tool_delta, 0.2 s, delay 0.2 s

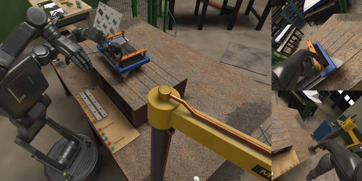R -271 452 595, -1 100 0, 94 0 -33, 96, tips 15 -12 123, 21 106 124, 4 106 125, -13 107 122, -28 104 102. L -165 695 969, 0 100 0, -88 0 -47, 4, tips -2 -33 125, 31 -61 125, 7 -44 75, -9 -41 67, -21 -40 61. Base. Camera 1090, -4 73 69, 100 5 0

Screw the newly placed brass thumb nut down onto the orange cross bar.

L500500500500500500515t516510500i485490500m500500500r500500499l500500500 B500500500
